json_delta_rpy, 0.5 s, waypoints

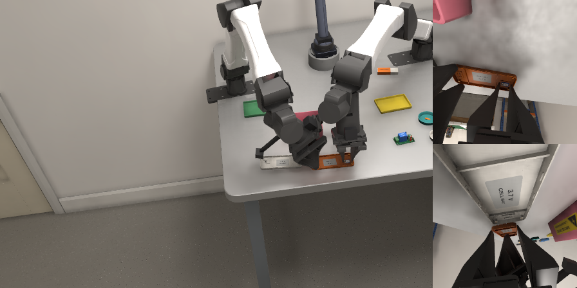R 445 -146 815, 9 67 -74, -99 13 -1, 46. L 458 -60 816, 37 -4 -93, 13 99 1, 20. Camera 1382 -360 1798, -74 -2 -68, 11 98 -15

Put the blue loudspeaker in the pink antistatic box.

{"right": {"position": {"x": -0.2, "y": -0.2, "z": 0.1}, "rotation": {"roll": -0.1, "pitch": 0.0, "yaw": 0.0}, "grip": 0.58}, "left": {"position": {"x": 0.3, "y": -0.4, "z": 0.2}, "grip": 0.17}}
